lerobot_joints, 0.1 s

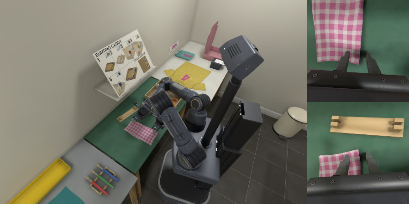R joints 33 87 71 111 -129 88 95, 521 -89 27, 51 -6 -86, -26 -96 -9, 40. L joints -38 52 9 120 -68 34 92, 329 -37 25, 22 3 -98, -27 -96 -9, 40. Torso joints 470. Base. Camera 167 640 1065, 19 -67 -72, -96 -29 2
{"right_j1.pos": 33.2, "right_j2.pos": 87.1, "right_j3.pos": 71.3, "right_j4.pos": 110.5, "right_j5.pos": -128.7, "right_j6.pos": 88.2, "right_j7.pos": 95.1, "right_grip.pos": 36, "left_j1.pos": -37.7, "left_j2.pos": 52.3, "left_j3.pos": 9.1, "left_j4.pos": 119.8, "left_j5.pos": -68.5, "left_j6.pos": 34.3, "left_j7.pos": 91.6, "left_grip.pos": 36, "t1.pos": 469.8, "forward.pos": 0.0, "left.pos": 0.0, "turn_left.pos": 0.0}

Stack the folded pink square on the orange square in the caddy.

{"right_j1.pos": 33.5, "right_j2.pos": 88.0, "right_j3.pos": 69.8, "right_j4.pos": 110.1, "right_j5.pos": -130.1, "right_j6.pos": 87.1, "right_j7.pos": 95.4, "right_grip.pos": 27, "left_j1.pos": -38.4, "left_j2.pos": 54.1, "left_j3.pos": 7.5, "left_j4.pos": 119.7, "left_j5.pos": -70.7, "left_j6.pos": 32.6, "left_j7.pos": 93.8, "left_grip.pos": 27, "t1.pos": 469.9, "forward.pos": 0.1, "left.pos": 0.1, "turn_left.pos": 0.0}
